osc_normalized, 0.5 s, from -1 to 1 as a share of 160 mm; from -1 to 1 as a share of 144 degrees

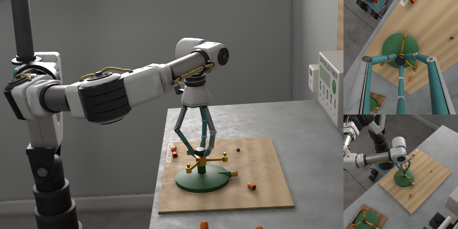R 509 -201 103, 1 0 -100, 99 13 1, 28, tips 0 -21 199, 17 9 199, -18 12 200. Base. Camera 451 -1544 718, -1 94 -35, 100 -2 -8

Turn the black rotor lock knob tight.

[0.002, -0.002, -0.004, 0.004, 0.001, -0.424, 0.86, 0.000, 0.020, 0.000, -0.032, -0.011, -0.007, 0.022, -0.027, -0.010, 0.000, 0.000, 0.000]
